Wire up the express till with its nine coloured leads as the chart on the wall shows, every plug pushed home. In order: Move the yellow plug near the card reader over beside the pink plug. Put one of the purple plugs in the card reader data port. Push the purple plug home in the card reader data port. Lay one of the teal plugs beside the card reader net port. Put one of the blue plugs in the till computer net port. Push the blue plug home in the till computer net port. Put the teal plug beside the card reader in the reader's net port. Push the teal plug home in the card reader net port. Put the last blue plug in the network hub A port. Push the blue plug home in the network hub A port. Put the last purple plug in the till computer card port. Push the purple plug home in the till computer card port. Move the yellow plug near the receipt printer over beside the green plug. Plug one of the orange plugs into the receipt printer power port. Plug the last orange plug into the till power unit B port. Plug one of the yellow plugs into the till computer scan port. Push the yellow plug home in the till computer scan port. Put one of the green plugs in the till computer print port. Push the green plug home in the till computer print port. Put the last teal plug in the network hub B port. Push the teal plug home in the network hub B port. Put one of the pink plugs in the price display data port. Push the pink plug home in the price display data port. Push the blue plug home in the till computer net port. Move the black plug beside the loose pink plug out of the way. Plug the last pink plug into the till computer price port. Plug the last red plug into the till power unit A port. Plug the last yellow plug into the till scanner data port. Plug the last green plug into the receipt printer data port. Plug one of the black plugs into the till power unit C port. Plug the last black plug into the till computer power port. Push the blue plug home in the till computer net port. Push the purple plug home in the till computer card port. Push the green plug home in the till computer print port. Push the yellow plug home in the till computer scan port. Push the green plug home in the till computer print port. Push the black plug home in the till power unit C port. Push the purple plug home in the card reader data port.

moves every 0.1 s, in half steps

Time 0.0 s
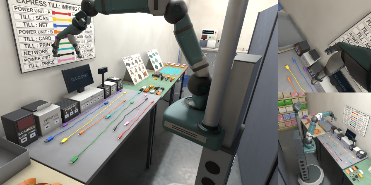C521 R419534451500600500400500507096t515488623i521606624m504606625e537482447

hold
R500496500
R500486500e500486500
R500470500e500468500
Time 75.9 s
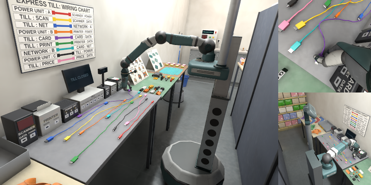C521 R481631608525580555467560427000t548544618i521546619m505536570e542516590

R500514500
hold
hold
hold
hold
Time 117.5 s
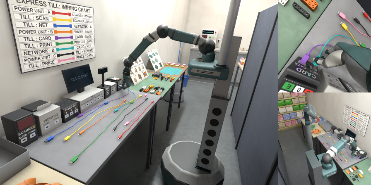C521 R468625602439572533559569459000t547537621i521539617m505536570e544504586

hold
hold
hold
hold
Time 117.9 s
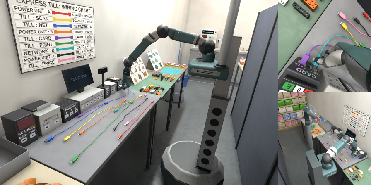C521 R468625602439572533559569459000t547537621i521540617m505536570e544504586

hold
hold
R515500492
R525500484500504498500
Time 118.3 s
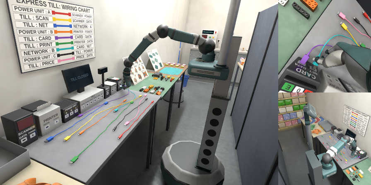C521 R469625602439572533559569459000t547537621i521540617m505536570e544503586

R519502477498512492500
R508506473497522488500
R497508472496528484500
R491508471496528484500
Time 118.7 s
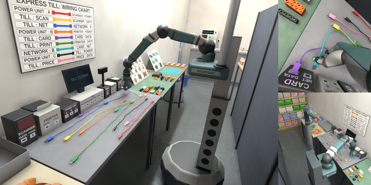C521 R472626596450577539557564449000t547537621i521540617m505536570e543506583

R493514479499520488500
R497522488499512494500
R499526494
R500524498
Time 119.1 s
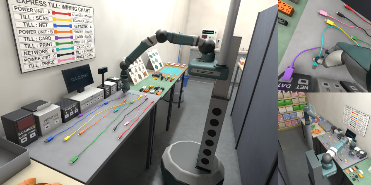C521 R471630593458580543555560442000t547537621i521540617m505536570e541513581

R500514500
hold
hold
R500500500500500500500t501507498
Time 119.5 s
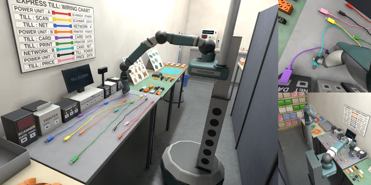C521 R471632593458580543555560442000t547537621i521540617m505536570e541514581

Rt501505499
Rt501503500i501502501
Rt501500500
Rt503499500
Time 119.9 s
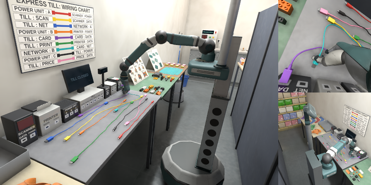C521 R471632593458580543555560442000t550539621i522541618m505536570e541514581

hold
Rt504501499
Rt504502498
Rt505502498
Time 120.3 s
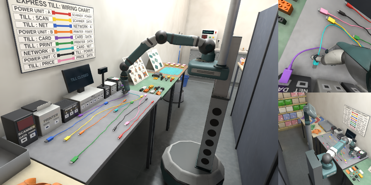C521 R471632593458580543555560442000t555539620i522542618m505536570e541514581

Rt505501498
hold
hold
hold
